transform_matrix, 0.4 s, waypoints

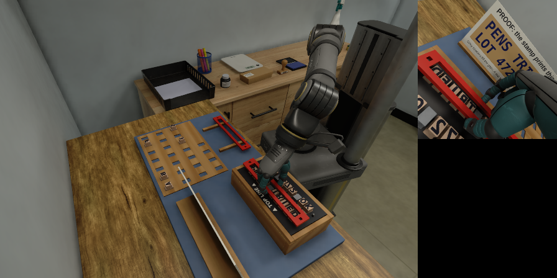R 374 313 107, -12 -3 -99, 96 24 -12, 13, tips 19 18 104, 17 60 105, 5 28 69. Base. Camera 601 609 550, -19 -73 -65, -96 27 -1
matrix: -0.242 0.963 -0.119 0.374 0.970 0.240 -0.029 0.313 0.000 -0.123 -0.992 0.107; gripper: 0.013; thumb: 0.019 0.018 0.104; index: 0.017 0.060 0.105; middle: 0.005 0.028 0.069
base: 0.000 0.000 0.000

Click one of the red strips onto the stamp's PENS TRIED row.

matrix: -0.242 0.968 -0.065 0.371 0.970 0.241 -0.017 0.313 -0.001 -0.067 -0.998 0.102; gripper: 0.000; thumb: 0.019 0.022 0.103; index: 0.017 0.056 0.105
